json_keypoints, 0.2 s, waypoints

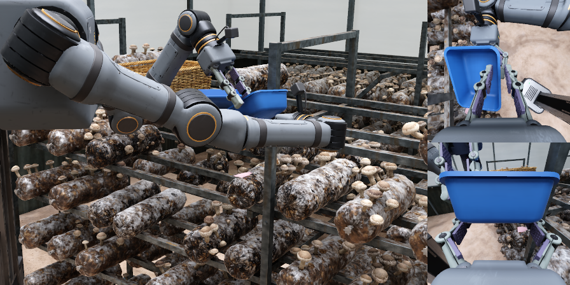R 507 172 1246, -52 85 -4, 85 51 -10, 100. L 463 143 1302, 44 -53 -72, -80 -59 -6, 25. Camera 227 -1112 1539, 13 96 -26, 99 -13 1
{"right": {"points": [568.9, 69.4, 1250.3, 455.3, 141.0, 1251.6, 557.8, 202.8, 1240.1]}, "left": {"points": [409.8, 206.6, 1388.8, 445.0, 130.1, 1300.4, 481.2, 156.6, 1303.3]}}

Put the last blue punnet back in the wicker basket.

{"right": {"points": [568.7, 69.2, 1250.4, 456.5, 141.5, 1251.6, 556.1, 201.8, 1240.3]}, "left": {"points": [409.7, 206.4, 1388.4, 444.8, 129.9, 1300.0, 481.0, 156.5, 1302.9]}}
